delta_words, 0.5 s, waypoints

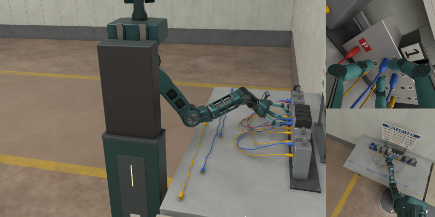R 555 772 1578, 88 41 -26, -5 -46 -89, 32, tips 0 -24 152, 21 12 152, -21 12 152. Base. Camera 874, -1 40 91, 100 4 0

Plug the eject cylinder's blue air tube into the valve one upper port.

R left 3 up 3 tipaway 0 open 1t500500500i499499500m496502501
